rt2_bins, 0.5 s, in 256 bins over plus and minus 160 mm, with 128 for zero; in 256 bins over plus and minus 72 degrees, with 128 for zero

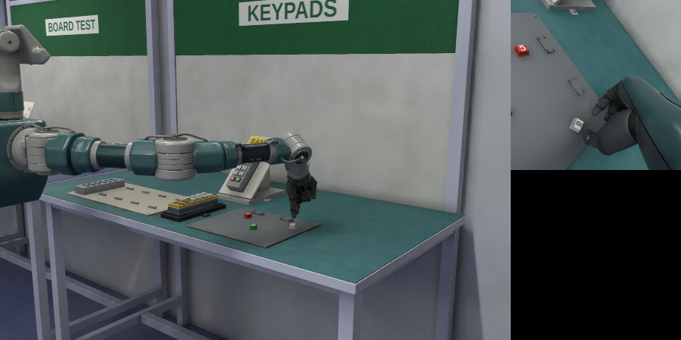R 586 -555 878, -1 1 -100, 91 40 0, 13, tips 15 27 124, 15 66 126, 6 43 74, -10 40 66, -21 39 60. Base. Camera -648 -1428 1300, 76 63 -20, 64 -77 0

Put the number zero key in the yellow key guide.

0 129 126 118 128 128 126 222 128 128 128 128 128 128 128 128 128 128 128 128 128 128 128 128 128 128
